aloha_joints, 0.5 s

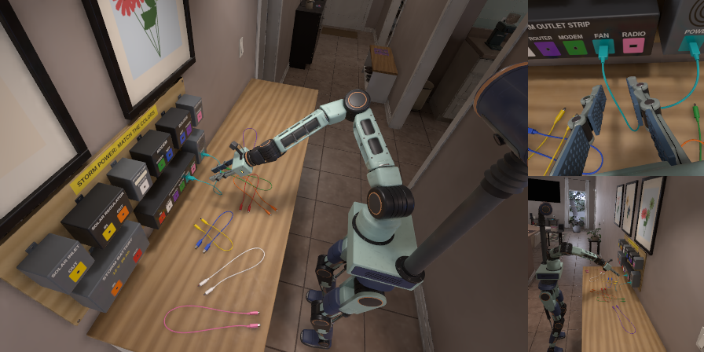R joints 66 62 71 114 50 -30 68, 677 -95 192, 78 7 -62, 19 -97 14, 34. Torso joints 442. Base. Camera 335 625 992, 13 -69 -71, -97 -25 7
[1.156, 1.083, 1.231, 1.992, 0.879, -0.520, 1.193, 0.25, 0.442, 0.000, 0.000, 0.000]

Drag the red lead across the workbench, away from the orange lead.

[0.954, 0.706, 0.570, 1.897, 0.864, 0.240, 0.792, 0.25, 0.442, 0.000, 0.000, 0.000]
